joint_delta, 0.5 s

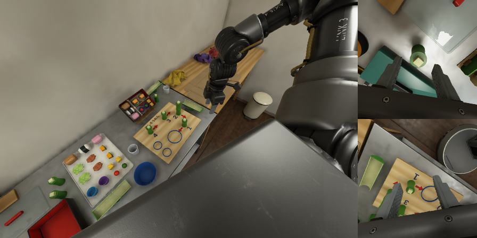R joints -46 133 30 135 -53 4 93, 380 -361 253, 0 0 -100, -94 34 0, 54. L joints 89 75 -129 54 -55 22 -144, 351 771 98, 0 0 -100, -64 -77 0, 54. Torso joints 874. Base. Camera 113 -35 709, 50 -28 -82, -49 -87 0

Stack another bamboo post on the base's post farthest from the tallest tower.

R501499499501500499499500 L344451517438630556561500 B500500500
